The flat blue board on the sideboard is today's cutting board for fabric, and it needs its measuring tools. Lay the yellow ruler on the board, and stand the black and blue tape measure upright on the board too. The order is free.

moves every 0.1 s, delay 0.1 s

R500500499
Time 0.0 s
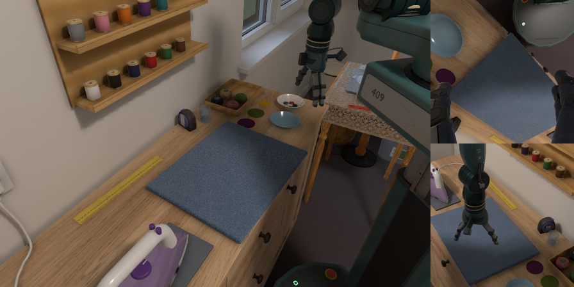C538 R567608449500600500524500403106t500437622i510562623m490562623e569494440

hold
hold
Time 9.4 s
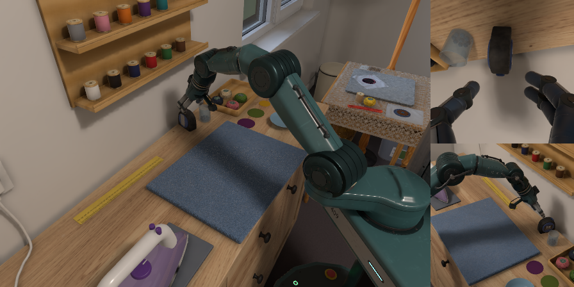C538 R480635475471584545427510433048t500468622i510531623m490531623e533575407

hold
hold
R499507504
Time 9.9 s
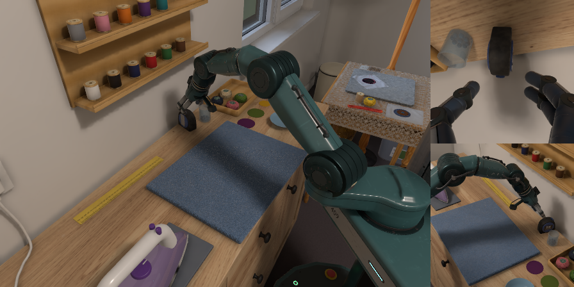C538 R480637477471584545427510433048t500468622i510531623m490531623e533575408

R495522512
R495522510
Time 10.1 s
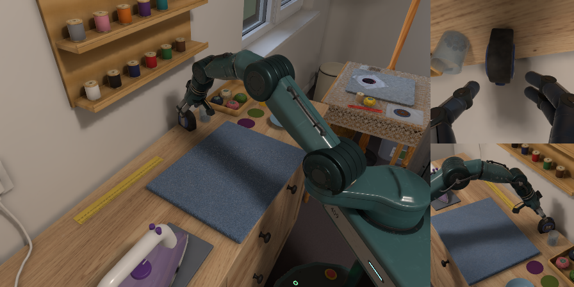C538 R478642479471585545427511432048t500468622i510531623m490531623e531579410

R496520508
R497516506
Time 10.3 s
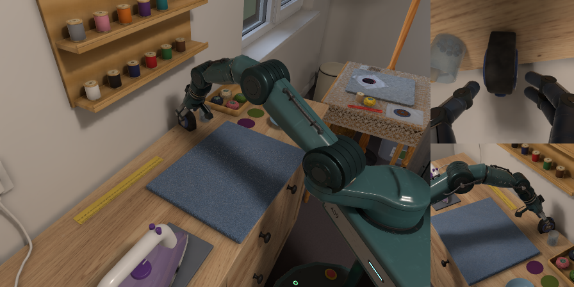C538 R477648482471585545427511432048t500468622i510531623m490531623e529585414

R498513505
R499507502
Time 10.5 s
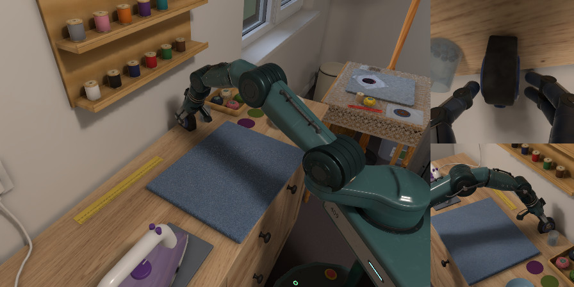C538 R476652483471584545427511432048t500468622i510531623m490531623e529587416

hold
R501499499
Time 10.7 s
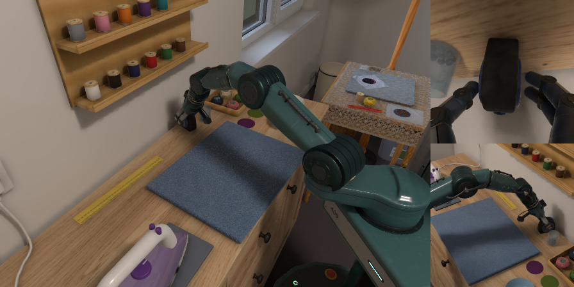C538 R476652483470584545427510432048t500468622i510531623m490531623e529588416

Rt500504500i500496500m500496500
Rt500512500i500488500m500488500
Rt500512500
